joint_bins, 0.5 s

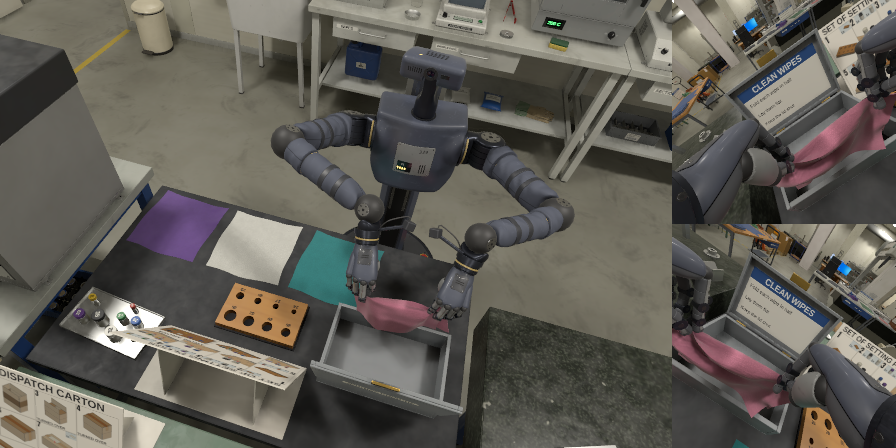R joints 116 29 -106 91 -101 62 -109, 637 -72 1029, 6 14 -99, 100 -2 6, 0, tips 11 58 116, 20 40 122, 3 65 124, -13 53 122, -27 55 110. L joints 99 34 -83 86 74 -68 48, 654 98 1028, 4 -15 -99, -98 18 -6, 0, tips 16 -40 125, 22 -52 126, 6 -53 126, -12 -47 122, -28 -49 109. Torso joints 594. Base. Camera 1234 -109 2005, -63 -7 -77, -19 98 6

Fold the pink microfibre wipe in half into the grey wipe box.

127 127 128 124 128 127 126 0 128 128 128 128 128 128 128 128 128 128 128 128 128 128 128 128 126 128 123 128 129 126 0 128 128 128 128 128 128 128 128 128 128 128 128 128 128 128 128 128 128 128
